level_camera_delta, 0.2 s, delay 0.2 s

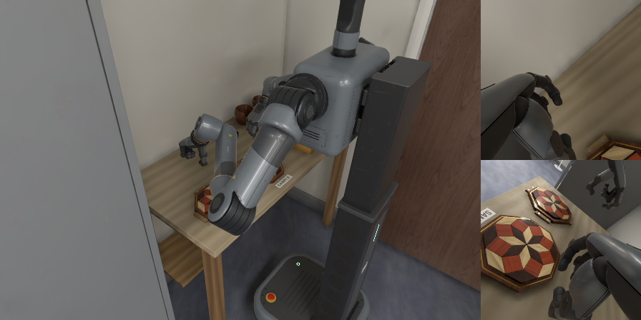R 70 775 1222, 0 100 -1, -70 0 -72, 13, tips 17 26 108, 26 67 109, 6 44 75, -13 40 67. L -170 734 992, -1 100 -1, 71 0 -71, 28, tips 17 -16 108, 27 -77 109, 6 -43 74, -13 -40 67. Base. Camera 868, -1 59 80, 100 1 0

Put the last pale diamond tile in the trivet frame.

R500500500500500500499t500500500i500499500m500500500r500500499 L492488503500503500501t500500501i500500500m500500500r500500500 B500500500
